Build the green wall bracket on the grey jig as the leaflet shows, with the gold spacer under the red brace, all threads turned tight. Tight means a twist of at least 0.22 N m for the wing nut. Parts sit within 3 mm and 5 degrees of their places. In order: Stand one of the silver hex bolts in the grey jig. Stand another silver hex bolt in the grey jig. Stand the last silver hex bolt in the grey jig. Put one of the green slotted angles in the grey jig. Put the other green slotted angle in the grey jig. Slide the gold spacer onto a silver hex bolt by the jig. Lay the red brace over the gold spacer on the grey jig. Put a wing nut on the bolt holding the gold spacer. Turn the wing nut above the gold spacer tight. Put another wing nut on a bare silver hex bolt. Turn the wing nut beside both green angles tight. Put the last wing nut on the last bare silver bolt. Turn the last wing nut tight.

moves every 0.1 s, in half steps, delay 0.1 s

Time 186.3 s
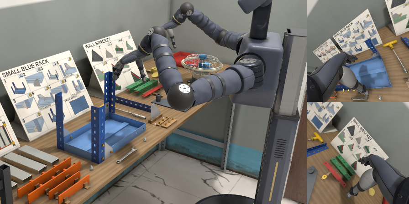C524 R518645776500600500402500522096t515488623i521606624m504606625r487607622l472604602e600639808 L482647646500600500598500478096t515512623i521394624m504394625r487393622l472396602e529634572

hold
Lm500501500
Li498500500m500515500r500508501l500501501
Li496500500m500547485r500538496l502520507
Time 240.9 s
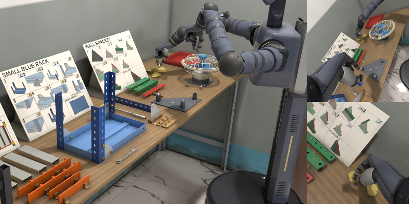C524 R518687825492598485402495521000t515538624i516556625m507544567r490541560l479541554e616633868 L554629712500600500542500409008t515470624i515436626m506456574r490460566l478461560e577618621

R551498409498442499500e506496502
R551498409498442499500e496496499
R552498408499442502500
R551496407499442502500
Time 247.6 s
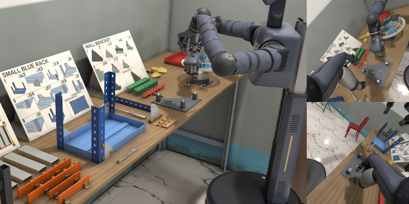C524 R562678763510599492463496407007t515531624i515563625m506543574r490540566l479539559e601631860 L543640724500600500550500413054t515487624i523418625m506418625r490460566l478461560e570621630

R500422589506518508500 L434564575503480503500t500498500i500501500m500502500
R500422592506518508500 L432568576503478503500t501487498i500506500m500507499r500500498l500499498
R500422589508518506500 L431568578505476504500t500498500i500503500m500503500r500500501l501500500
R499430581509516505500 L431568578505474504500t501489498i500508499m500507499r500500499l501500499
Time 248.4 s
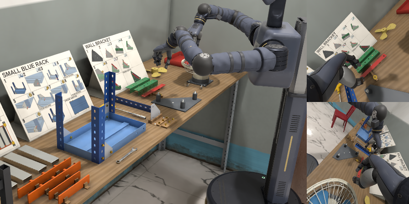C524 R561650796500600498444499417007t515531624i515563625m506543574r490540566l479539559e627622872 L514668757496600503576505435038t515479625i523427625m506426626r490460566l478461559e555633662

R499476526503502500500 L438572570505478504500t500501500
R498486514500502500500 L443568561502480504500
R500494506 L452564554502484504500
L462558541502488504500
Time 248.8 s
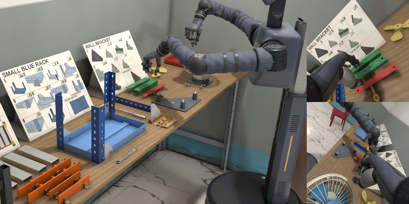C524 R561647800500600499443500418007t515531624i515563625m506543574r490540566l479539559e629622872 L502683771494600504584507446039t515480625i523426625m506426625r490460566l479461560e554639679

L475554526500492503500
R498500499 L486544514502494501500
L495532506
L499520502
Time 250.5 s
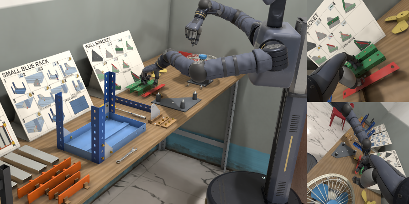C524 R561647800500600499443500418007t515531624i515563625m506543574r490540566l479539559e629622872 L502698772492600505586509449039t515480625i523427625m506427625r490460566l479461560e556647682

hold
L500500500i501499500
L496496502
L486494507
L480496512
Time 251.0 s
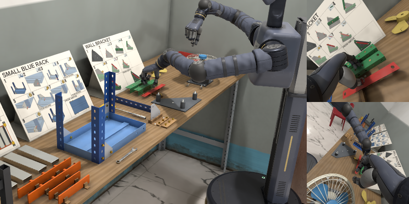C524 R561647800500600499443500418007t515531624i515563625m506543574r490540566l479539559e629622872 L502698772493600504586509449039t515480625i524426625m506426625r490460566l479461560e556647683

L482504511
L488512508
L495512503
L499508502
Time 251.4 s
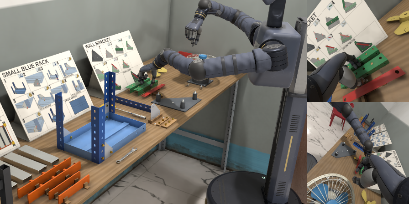C524 R561647800500600499443500418007t515531624i515563625m506543574r490540566l479539559e629622872 L498700774493600504586508449039t515480625i524426625m506426625r490460566l479461560e556647686

hold
hold
hold
Lt500494500i500505500m500505500
hold
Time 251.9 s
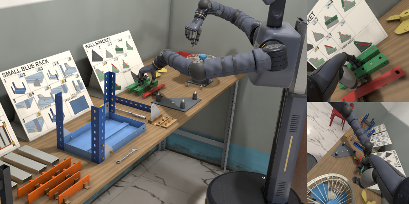C524 R561647800500600499443500418007t515531624i515563625m506543574r490540566l479539559e629622872 L498700774493600504586508449038t515479625i524427625m506427625r490460566l479461560e556648686

Li499505500m500505500
Lt500495500i499505500m500505500
Lt500499500i500501500m500501500
Lt501490497i500504499m500504498r500500499l500500499
Lt502481495i499507498m500507497r500500497l500500497
Lt502476492i499510497m500511496l501500497
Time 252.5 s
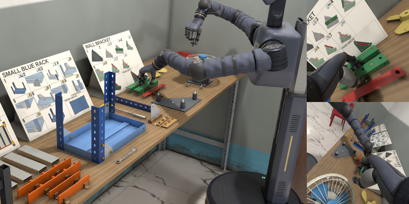C524 R561647800500600499443500418007t515531624i515563625m506543574r490540566l479539559e629622872 L498700774493600504586508449028t515474624i524431625m506431625r490460565l479461559e556648686

L500496500t502478493r500500497
L500490500t502477493i499512497m499512496r500500497l501499497
L500486500t502478493
Lr500500497
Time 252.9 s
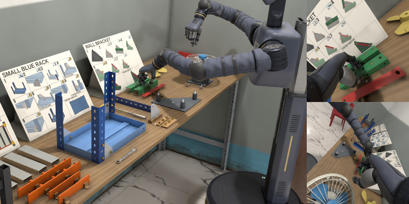C524 R561647800500600499443500418007t515531624i515563625m506543574r490540566l479539559e629622872 L498699774493600504586508449022t515470624i524434625m506433625r490460561l479460555e556647686

Lr500500497l500500498
hold
Lr500499497l500500498
L500500500
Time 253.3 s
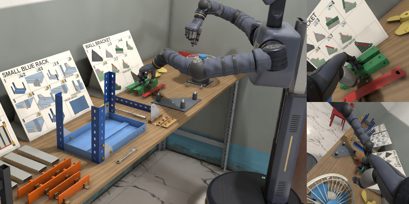C524 R561647800500600499443500418007t515531624i515563625m506543574r490540566l479539559e629622872 L498699774493600504586508449022t515470623i524434625m506433626r491460558l479460553e556647686

L500502500
L500504500r499499499l500499499
L500506500
L500506500
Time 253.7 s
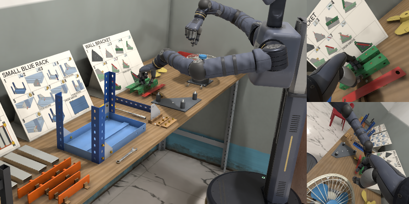C524 R561647800500600499443500418007t515531624i515563625m506543574r490540566l479539559e629622872 L498699774492600504586509449022t515470623i524434625m506433625r490458556l478459552e556647686

Lr500498499l500499499
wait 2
Lt501490498i499505499m500506498r500501500
Lt500499500i500499500m500500501l500501501
Lt500501500i500498500m500498500
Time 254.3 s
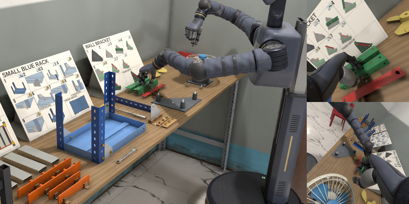C524 R561647800500600499443500418007t515531624i515563625m506543574r490540566l479539559e629622872 L498699774492600504586509449023t514471624i523434625m506433625r490458556l478458551e556647686

Lt500502500i500497500m500496500
Lt500503500i500495501m500495500
Lt500506500i500492501m500493500r500501502l501500502
Lt501507500i501490501r500501504l501500503
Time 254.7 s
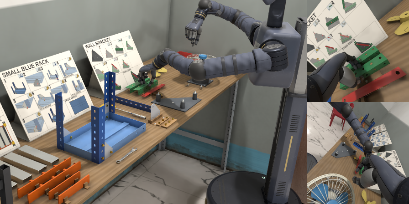C524 R561647800500600499443500418007t515531624i515563625m506543574r490540566l479539559e629622872 L498699774492600504586509449031t514475624i523430625m506428625r490458556l478459552e556648686

Lt501505500i500492500m500498500l501501503
Li500499500r500501506l501502505
Li500502500l500501504
L500492500r500500504l500501504
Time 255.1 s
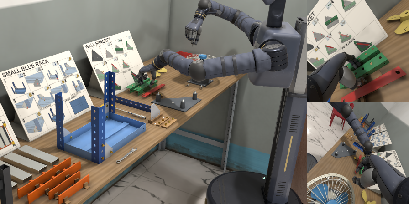C524 R561647800500600499443500418007t515531624i515563625m506543574r490540566l479539559e629622872 L498700774493600504586509449040t515480624i524425625m506426625r490460563l479461557e556648686

L500476500r500500502
L500466500r500500502
L501468498
L501480498
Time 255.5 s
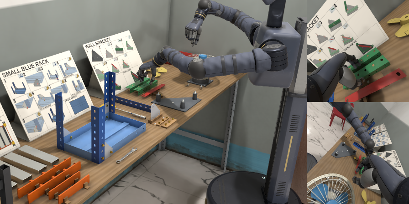C524 R561647800500600499443500418007t515531624i515563625m506543574r490540566l479539559e629622872 L498694774493600504586509449039t515480624i524426625m506426625r490460565l478461559e556645686

hold
hold
hold
L499510502
L499520502
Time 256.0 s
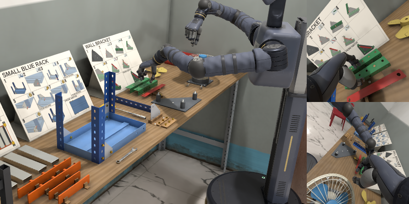C524 R561647800500600499443500418007t515531624i515563625m506543574r490540566l479539559e629622872 L498693774493600504586508449039t515480624i524426625m506426625r490460566l478461559e556645685

L499526502e503508503
L500526500e502506501
L500522500
L500516500
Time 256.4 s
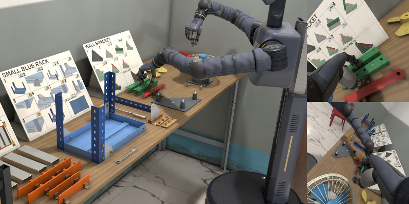C524 R561647800500600499443500418007t515531624i515563625m506543574r490540566l479539559e629622872 L498699775493600504586508449039t515480624i524426625m506426625r490460566l478461559e556647686

L500508500
hold
Lm501500500
hold
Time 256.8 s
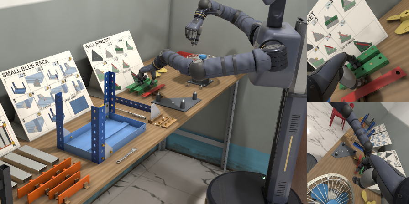C524 R561647800500600499443500418007t515531624i515563625m506543574r490540566l479539559e629622872 L498700775493600504586508449039t515480624i524426625m507426625r490460566l478461559e556647687

Lm501499500
Lm500499500
L500498500
hold
L498502499
hold
L501502498
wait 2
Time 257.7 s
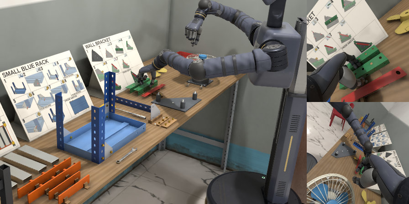C524 R561647800500600499443500418007t515531624i515563625m506543574r490540566l479539559e629622872 L498700774493600504586509449039t515480624i524426625m506427625r490460566l478461559e556648686

Lt500497500i500504500m500503500
Lt500491500i500505500m500504500
Li500505500m500504500
Lt500497500i500505500m500504500
Lt500501500i500501500m500501500
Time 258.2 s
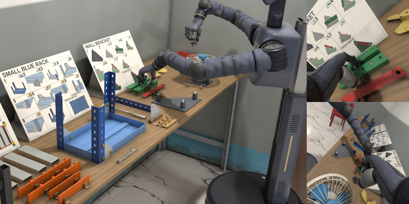C524 R561647800500600499443500418007t515531624i515563625m506543574r490540566l479539559e629622872 L498701774493600504586508449030t515474624i524430626m506430625r490460566l478461559e556648686

Lt501492498i499505499m500504499r500500499l501499499
Lt502482495i499508497m499507497r500500497l501499498
Lt502477493i499510497m499509497l501500497
L500498500i499510497r500500497l501500497
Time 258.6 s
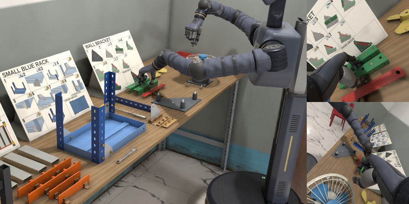C524 R561647800500600499443500418007t515531624i515563625m506543574r490540566l479539559e629622872 L498701774493600504586508449027t515474624i524432625m506431625r490460563l479461557e556648686

L500492500i498511498m500510497r500500497
L500486500r500500497l500500498
L500488500r500500497l500500498
Li499511497l500500498
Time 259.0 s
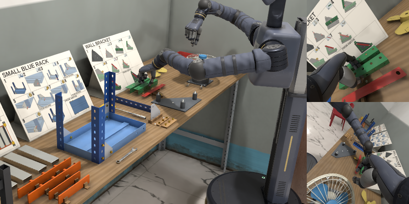C524 R561647800500600499443500418007t515531624i515563625m506543574r490540566l479539559e629622872 L498699775493600504586508449027t515473624i523432626m506432625r490460560l479461554e556647686

L500496500r500499497l500499498
hold
hold
Lt502478493r499499499l500499499
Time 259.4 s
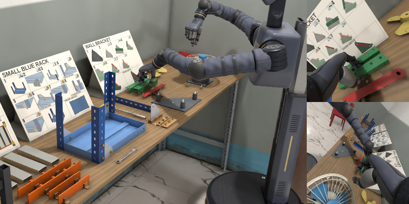C524 R561647800500600499443500418007t515531624i515563625m506543574r490540566l479539559e629622872 L498699775493600504586508449027t515474624i523432625m506432625r490459557l479460552e556647686

L501490498
L501476498
L503460497r500499499l500499499
L511450493
L528448482
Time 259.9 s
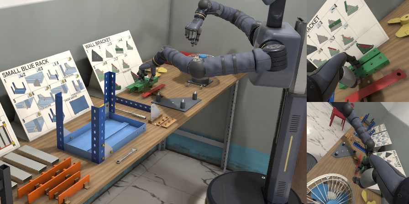C524 R561647800500600499443500418007t515531624i515563625m506543574r490540566l479539559e629622872 L498693774493600504586509449027t515474624i523432625m506432625r490458556l478458551e555644685

L554456464e495480441
L577468450e498484425
L590478440
L598486434
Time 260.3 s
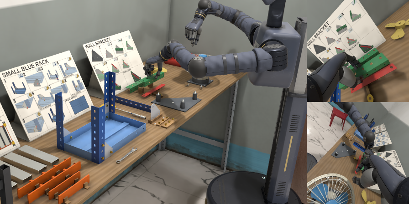C524 R561647800500600499443499418007t515531624i515563625m506543574r490540566l479539559e629622872 L511685766492600504586509449027t515473624i523432625m506432625r490458556l478458551e555641670

L601492434500500497500
L603496435e517502428
L603498435e519500432
L598502437e521504439
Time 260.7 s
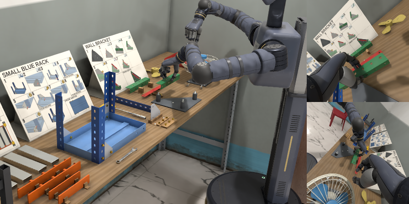C524 R561647800500600499443499418007t515531624i515563625m506543574r490540566l479539559e629622872 L529683754492600505586509450027t515473624i523432625m506432625r490458556l478458551e558642658

L594508438e523510446
L584514445e522512453
L571522453e521514460
L551532467e518520473
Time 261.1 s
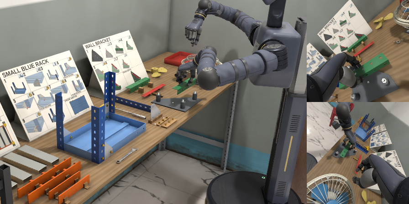C524 R561647800500600499443500418007t515531624i515563625m506543574r490540566l479539559e629622872 L551685740492600505586509450027t515474624i523432625m506432625r490458556l478458551e564644644

L528542482e514524486
L511540493e510522495
L503530500e506516500
L502518501500500497500
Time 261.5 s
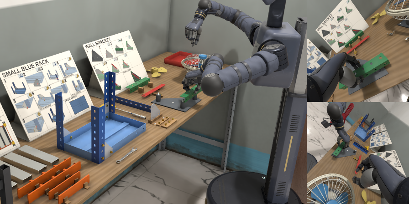C524 R561647800500600499443500418007t515531624i515563625m506543574r490540566l479539559e629622872 L556693737493600505586508449027t515474624i523432625m506432625r490458556l478458551e566649642

L500508500
hold
L501498498
hold
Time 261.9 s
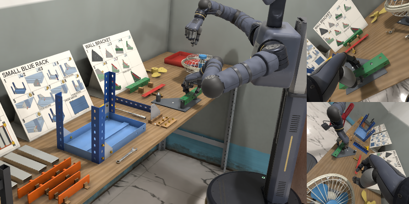C524 R561647800500600499443500418007t515531624i515563625m506543574r490540566l479539559e629622872 L556695737494600505586507449027t515474624i523432625m506432625r490458556l478458551e566649641

hold
L500500500499498502500
L502502501
L502504501
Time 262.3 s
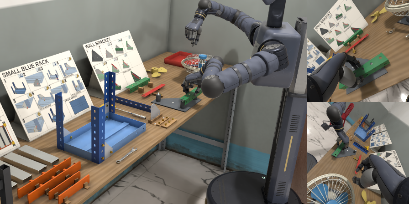C524 R561647800500600499443500418007t515531624i515563625m506543574r490540566l479539559e629622872 L556695737494600504586508450027t515474624i523432625m506432625r490458556l478458551e566650642

L500504500
L500504500
L500504500
hold
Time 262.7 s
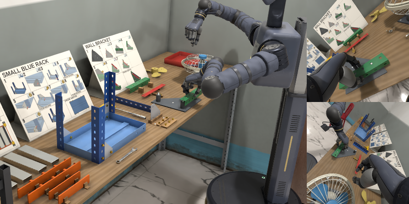C524 R561647800500600499443500418007t515531624i515563625m506543574r490540566l479539559e629622872 L556696737494600504586508450027t515474624i523432625m506432625r490458556l478458551e566650642

hold
hold
L501502498
L501506498
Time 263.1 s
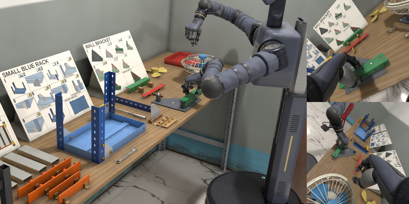C524 R561647800500600499443500418007t515531624i515563625m506543574r490540566l479539559e629622872 L556696737494600504586508450027t515474624i523432625m506432625r490458556l478458551e566651642

L502510501
L500508500
L500506500
hold
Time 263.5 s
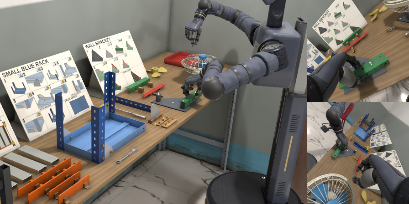C524 R561647800500600499443500418007t515531624i515563625m506543574r490540566l479539559e629622872 L556698737494600504586508450027t515474624i523432625m506432625r490458556l478458551e567652642

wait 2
L500500500t501489498i500505499m500505499
Lt500499500i500501500m500501500
Lt500501500i500498500m500499500
Lt500502500i500497500m500497500
Lt500503500i500496500m500496500
Lt500506500i500495500m500494500r500501502l500501501
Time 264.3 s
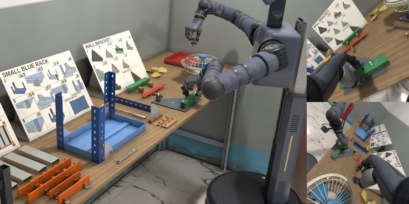C524 R561647800500600499443500418007t515531624i515563625m506543574r490540566l479539559e629622872 L556698737494600504586508450032t515476624i524429626m506429625r490458556l478458551e567652642

Lm500496500r500503503l501502505
Lr500501506l500501503
Lr500501504l501501506
Lr500500503l500501504
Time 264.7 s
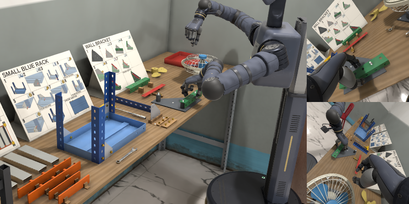C524 R561647800500600499443500418007t515531624i515563625m506543574r490540566l479539559e629622872 L556698737494600504586508450042t515482624i524425626m507425625r490460560l478460555e567652642

L501494498r500500502
L501482498r500500502l500500502
L500472500r500500502l501500501
L502466501r500500502l501500501
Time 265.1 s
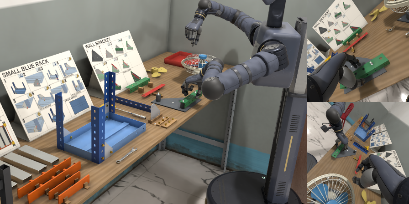C524 R561647800500600499443500418007t515531624i515563625m506543574r490540566l479539559e629622872 L556696736494600504586508450042t515482624i524425626m507425625r490460563l478461559e566650642

L502468501r500500502
L500478500
L500486500e496488499
L500494500e497492500
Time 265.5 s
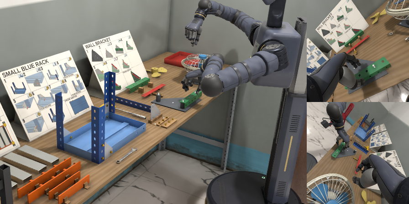C524 R561647800500600499443500418007t515531624i515563625m506543574r490540566l479539559e629622872 L557690737494600504586508450042t515482624i524425626m507425625r490460566l479461559e565648642

Le498496499
hold
hold
L488500508t500497500i500502500m500502500
